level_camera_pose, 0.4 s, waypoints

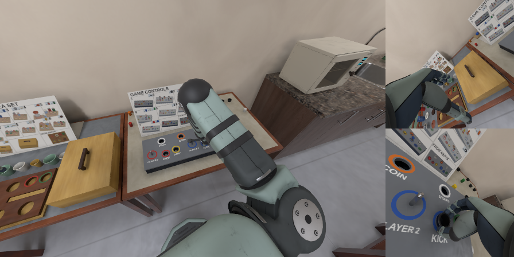R 74 643 449, 1 100 0, 18 0 98, 29, tips 13 18 104, 20 60 106, 5 59 106, -9 36 47. L -477 322 92, -1 100 0, 50 1 -87, 81, tips 13 10 103, 18 -89 104, 3 -89 105, -11 -90 102. Base. Head -30 49. Camera 1518, 0 76 65, 100 0 0
R519661362501600500518500598029t500500500i500500500m500500500r500500500 L381581273499600500550501413081t500500500i500500500m500500500r500500500 B500500500 E500500

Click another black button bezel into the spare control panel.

R518659362501600500518500598033t500498500i500501500m500501500
